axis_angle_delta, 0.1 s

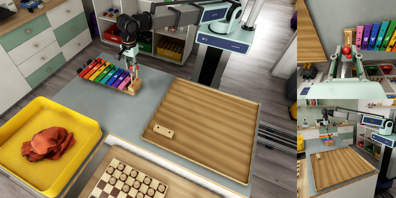R 708 -318 200, 0 1 -100, -3 -100 -1, 26. Camera 1326 92 812, -58 -29 -76, -45 89 0

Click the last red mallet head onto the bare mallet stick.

position: -0.3 -0.8 -0.5; rotation: -0.74 0.32 -0.60 0.7; gripper: 0.1
